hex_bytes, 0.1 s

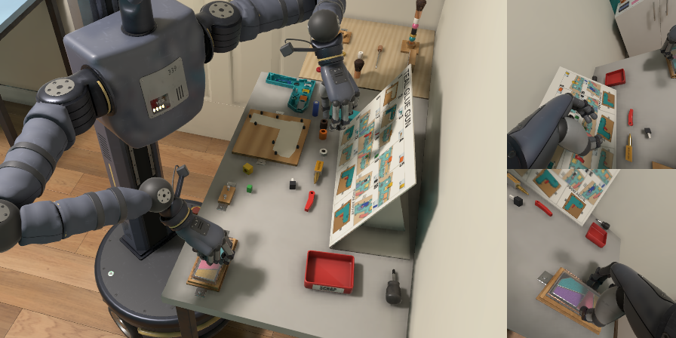R -96 1056 735, 0 100 0, 96 0 -27, 40, tips 15 20 125, 24 75 126, 6 75 125, -10 40 66, -21 39 59. L 187 876 999, 0 100 0, -38 0 92, 29, tips 15 -25 125, 23 -68 126, 6 -69 126, -10 -40 66, -21 -39 60. Base. Camera 1099, 0 72 69, 100 0 0

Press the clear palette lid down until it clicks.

8177FC7FA800800800A2A800800800800800800800800800800800800800800800800800800800800800B2B800800800800800800800800800800800800800800800800800800
